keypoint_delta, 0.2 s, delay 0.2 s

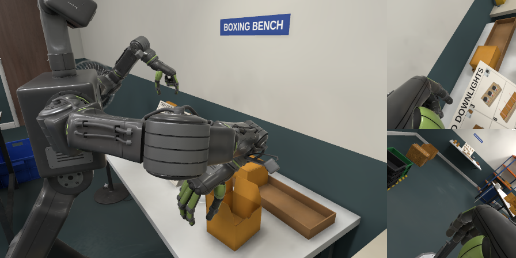R 3 409 495, -22 97 -9, -85 -24 -46, 35, tips 15 22 124, 21 71 125, 4 72 125, -12 72 121, -28 74 109. L -120 248 1118, 1 100 0, -100 1 5, 39, tips 15 -10 125, 15 -83 126, 6 -44 74, -10 -40 66, -22 -39 59. Base. Camera 613, -1 36 93, 100 3 0

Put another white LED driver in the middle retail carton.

R500500500497499498504501502t500500500i500501500m500499500r500500500l500500499 L438450516516500498477501500t501491498i501511498m500500500r501500499l501500499 B500500500
